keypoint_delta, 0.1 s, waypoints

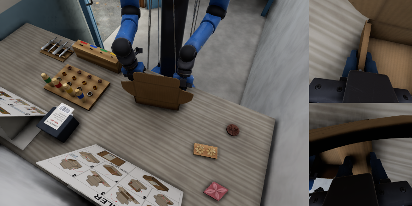R -75 694 525, 26 96 -6, -94 27 21, 41. L 116 748 469, -12 82 -55, -98 -1 20, 19. Base. Camera 770, -1 86 51, 100 1 0

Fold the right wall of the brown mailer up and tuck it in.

R498501500499499500508498497 L501507499499498499499498499 B500500500
